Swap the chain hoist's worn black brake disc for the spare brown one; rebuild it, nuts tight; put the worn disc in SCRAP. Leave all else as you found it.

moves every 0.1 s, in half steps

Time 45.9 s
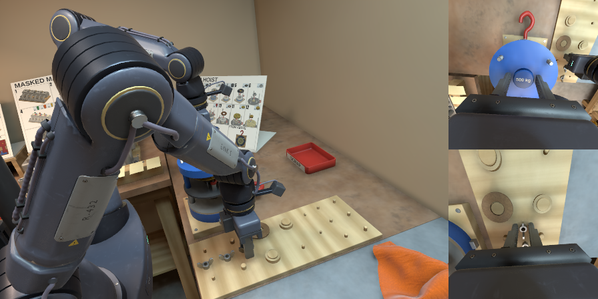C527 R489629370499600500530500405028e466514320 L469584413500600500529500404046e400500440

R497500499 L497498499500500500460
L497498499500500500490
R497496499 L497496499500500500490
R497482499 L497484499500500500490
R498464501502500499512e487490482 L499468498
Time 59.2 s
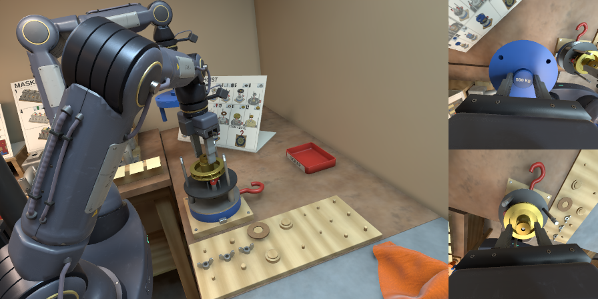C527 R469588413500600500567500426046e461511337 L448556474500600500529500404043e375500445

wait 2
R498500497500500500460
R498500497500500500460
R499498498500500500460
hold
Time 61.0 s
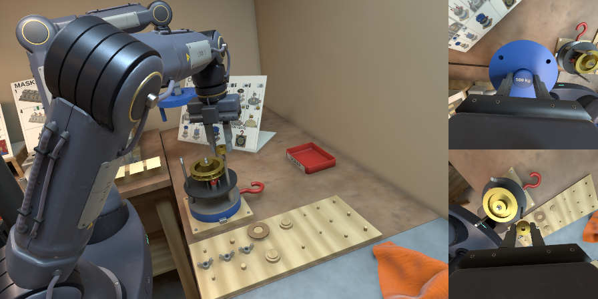C527 R484577399499600501598501481028e463512325 L448556474500600500529500404043e375500445

R564542434499470498500e523518455
R563554437499468498500
R557562443500468500500
R552570446500468500500
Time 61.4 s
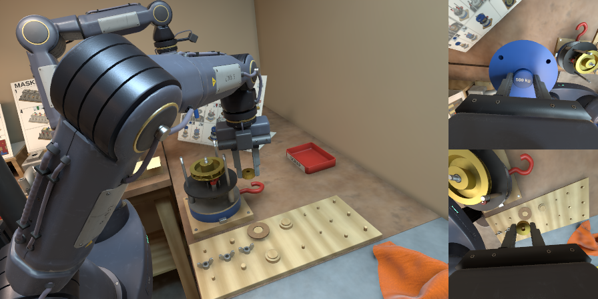C527 R498590387499600500600501505028e468516316 L448556474500600500529500404043e375500445

R549576449499468498500
R543580455499470498500
R537588461500470500500
R529590470502474499500
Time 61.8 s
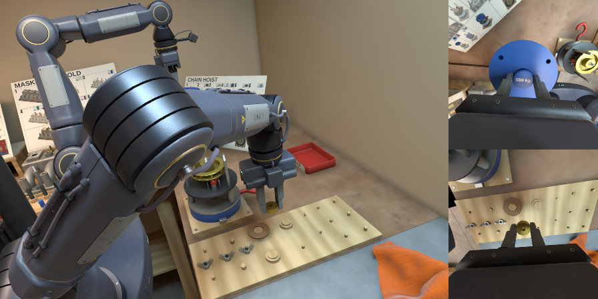C527 R507609378499600500596501528028e475523311 L448556474500600500529500404043e375500445

R521592477502478499500e536546491
R512582484500484500500e533544497
R503566494500490500500e525534504
R499542498e516520505
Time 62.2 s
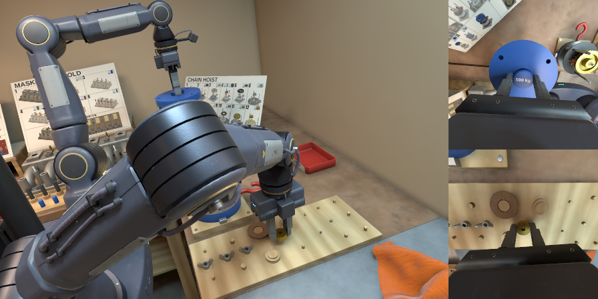C527 R510626375499600500593501538028e482531311 L448556474500600500529500404043e375500445

R499524498
R499510498
hold
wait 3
R497500499500500500514
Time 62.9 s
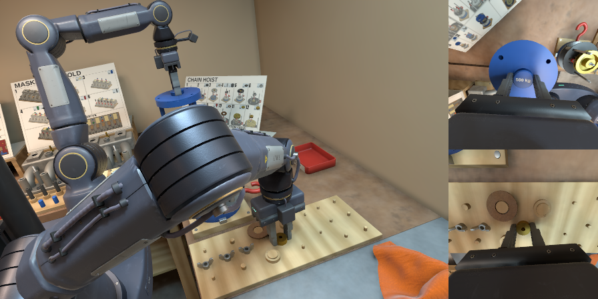C527 R510628375500600500593500538028e483533311 L448556474500600500529500404043e375500445

hold
hold
hold
hold
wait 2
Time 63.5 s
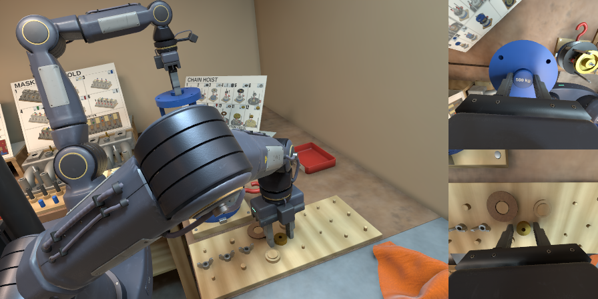C527 R509628375500600500593500538042e483533311 L448556474500600500529500404043e375500445

hold
R499490498
R499474498
R499450498500506500504
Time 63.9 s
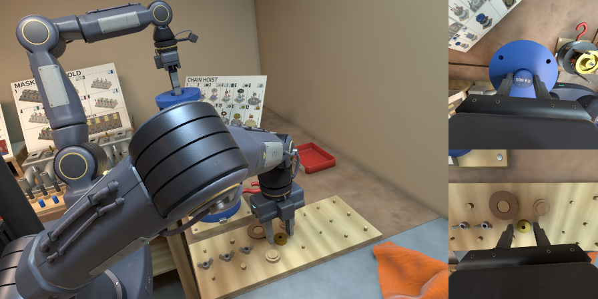C527 R509625375500600500593500537042e482532311 L448556474500600500529500404043e375500445

R497426502500518500500
R492408507500532500500
R485402511500542500500
R478406517500550500500
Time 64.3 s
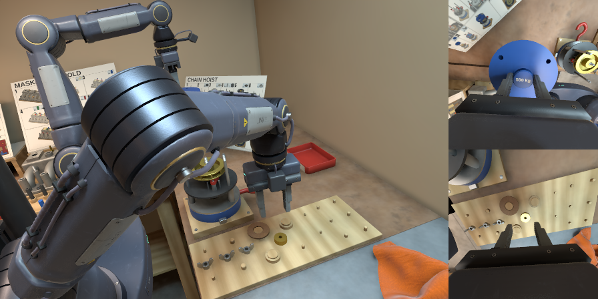C527 R507605377500600500599500512046e475523310 L448556474500600500529500404043e375500445

R473408525500556500500e466464512
R465412531500558500500e469468518
R457418538500562500500e468468525
R448428546500566500500e469472531
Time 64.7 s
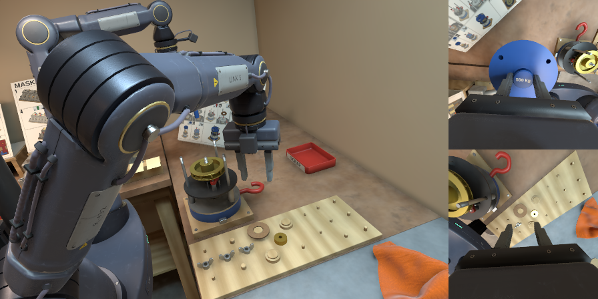C527 R499587385500600500594500466046e467515314 L448556474500600500529500404043e375500445

R443440550500564500500
R440450557500564500500
R433460561500564500500
R431474562501560502500
